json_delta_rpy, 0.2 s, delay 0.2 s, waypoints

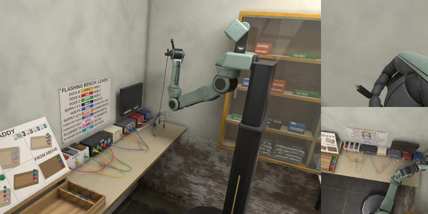R 629 -267 628, 93 -30 -22, -31 -95 0, 0, tips 22 46 129, 26 63 130, 8 54 76, -13 51 68. Base. Camera -286 1391 817, 47 -83 -31, -85 -51 7

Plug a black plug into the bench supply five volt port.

{"arm": {"position": {"x": -0.8, "y": 1.9, "z": 44.3}, "rotation": {"roll": -2.5, "pitch": -7.4, "yaw": 5.8}, "thumb": {"thumb_x": 0.9, "thumb_y": 5.0, "thumb_z": -2.9}, "index": {"index_x": 0.8, "index_y": -4.4, "index_z": -2.3}, "middle": {"middle_x": 0.0, "middle_y": -0.5, "middle_z": 0.7}, "ring": {"ring_x": 0.0, "ring_y": 0.0, "ring_z": 0.5}}, "base": {"forward": 0.2, "left": 0.0, "turn_left": 0.0}}
